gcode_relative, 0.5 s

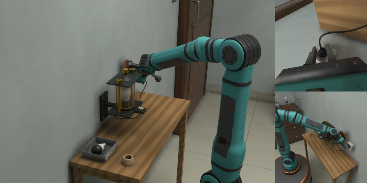R 453 -537 895, 23 -75 -63, 22 67 -71, 30. Camera 335 1326 1662, 6 -91 -41, -100 -7 1

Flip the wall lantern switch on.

G91 G1 X-18.8 Y40.8 Z25.4 A3.4 B-2.6 C1.5 S30.4
